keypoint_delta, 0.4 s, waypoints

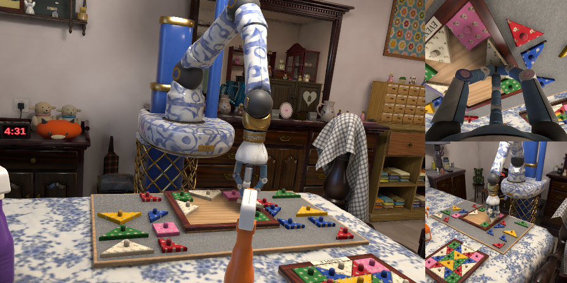R 131 328 958, 0 100 -1, 73 -1 -68, 6, tips 0 -11 146, 9 5 145, -9 6 146. Base. Camera 388, 2 20 98, 99 -10 0

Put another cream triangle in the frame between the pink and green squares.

R499510501505501498494501504t500506497i493496496m508495496 B500500500
